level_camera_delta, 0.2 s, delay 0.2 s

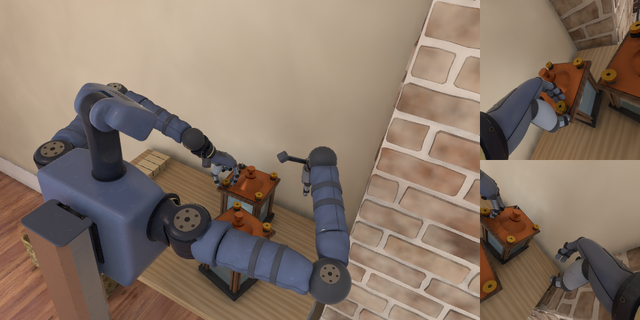R 261 791 921, 1 100 6, 18 -6 98, 37, tips 15 21 125, 23 72 125, 6 73 125, -10 40 66, -21 39 59. L 15 922 1073, 5 100 1, -95 5 -31, 33, tips 16 -23 124, 24 -71 126, 7 -70 125, -10 -40 66, -22 -39 60. Base. Camera 1994, 4 61 79, 100 -7 0

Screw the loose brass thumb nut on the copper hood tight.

R501500499t500500500i500500500m500500500r500500500l500500500 L502499499500414500501t500500500i500500500m500500500r500500500l501500499 B500500500
